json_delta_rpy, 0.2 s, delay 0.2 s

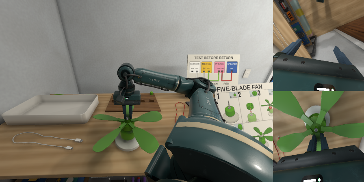R 346 -387 118, 1 0 -100, 80 60 0, 14. L 485 191 287, 0 0 -100, 0 100 0, 110. Base. Head -55 24. Camera 82 -76 428, 52 -75 -41, -82 -57 0

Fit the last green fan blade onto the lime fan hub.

{"right": {"position": {"x": -0.5, "y": 0.0, "z": 0.4}, "rotation": {"roll": 0.0, "pitch": -0.2, "yaw": 0.0}, "grip": 0.55}}
